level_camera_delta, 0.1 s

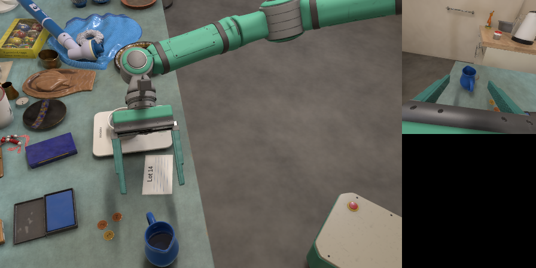R -99 647 428, 17 47 -87, -98 0 -19, 112. Camera 1547, 0 75 66, 100 -1 0

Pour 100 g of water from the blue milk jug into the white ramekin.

R500499499500500500500
